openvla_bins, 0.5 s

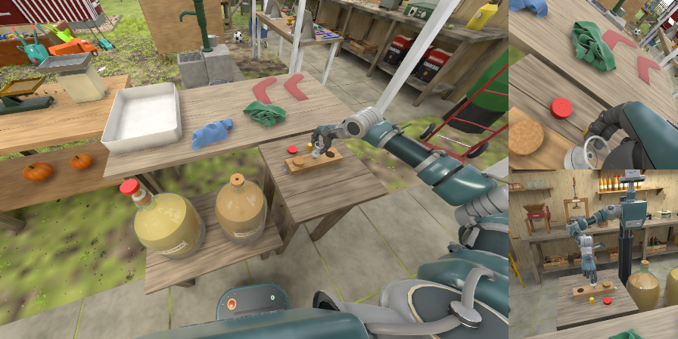R 266 -90 697, 0 61 79, -28 -76 59, 31, tips 15 24 124, 24 70 125, 6 70 125, -10 40 64, -21 39 58. Base. Camera 598, 0 -61 -79

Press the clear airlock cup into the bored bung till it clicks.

95 101 63 128 128 128 42 128 131 126 127 124 126 128 125 126 128 128 125 128 128 125 128 128 128
